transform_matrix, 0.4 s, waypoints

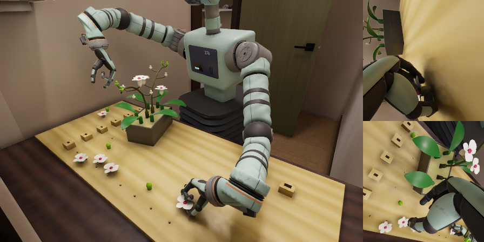R 576 -47 246, 62 19 -76, -78 19 -59, 17, tips 13 19 105, 12 61 105, 6 36 62. L 549 410 16, 57 -26 -78, 37 93 -4, 11, tips 14 -22 91, 15 -56 92, 5 -36 61. Base. Camera 759 692 474, -52 -70 -49, -80 61 -3
right matrix: -0.033 -0.785 0.619 0.576 -0.963 0.191 0.190 -0.047 -0.268 -0.590 -0.762 0.246; gripper: 0.017; thumb: 0.013 0.019 0.105; index: 0.012 0.061 0.105; middle: 0.006 0.036 0.062
left matrix: -0.734 0.368 0.571 0.549 0.266 0.929 -0.257 0.410 -0.625 -0.036 -0.780 0.016; gripper: 0.011; thumb: 0.014 -0.022 0.091; index: 0.015 -0.056 0.092; middle: 0.005 -0.036 0.061
base: 0.000 0.000 0.000

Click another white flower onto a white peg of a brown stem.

right matrix: -0.033 -0.785 0.619 0.575 -0.963 0.191 0.191 -0.047 -0.268 -0.590 -0.762 0.246; gripper: 0.018; thumb: 0.013 0.018 0.105
left gripper: 0.037; thumb: 0.013 -0.005 0.096; index: 0.013 -0.074 0.097; middle: 0.005 -0.036 0.062
